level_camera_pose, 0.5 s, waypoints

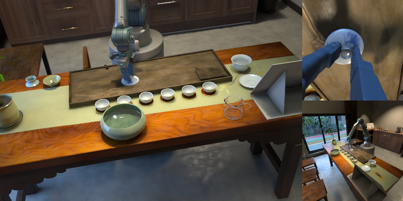R -170 947 1454, 6 98 18, 33 -19 93, 26. Base. Camera 977, -4 61 79, 100 6 0
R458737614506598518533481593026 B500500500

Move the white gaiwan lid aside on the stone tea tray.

R458737614506598517533481593044
